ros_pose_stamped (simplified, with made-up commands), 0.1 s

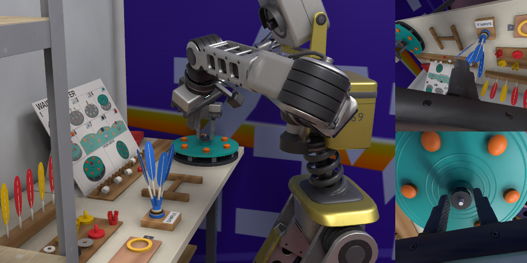R 204 -520 74, 0 0 -100, -95 30 0, 38. L 310 99 291, 6 -57 -82, 77 55 -33, 0. Base. Camera 416 1164 582, -10 -95 -28, -99 11 1
right_pose: {position: {x: 0.2040, y: -0.5202, z: 0.0738}, orientation: {x: -0.591, y: 0.806, z: -0.001, w: 0.001}}
right_gripper: {position: 0.0379}
left_pose: {position: {x: 0.3100, y: 0.0993, z: 0.2914}, orientation: {x: 0.397, y: 0.867, z: -0.259, w: 0.152}}
left_gripper: {position: 0.0000}
base: {forward: 0.0000, left: 0.0000, turn_left: 0.000}

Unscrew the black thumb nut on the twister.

right_pose: {position: {x: 0.2041, y: -0.5199, z: 0.0738}, orientation: {x: -0.593, y: 0.805, z: 0.000, w: 0.000}}
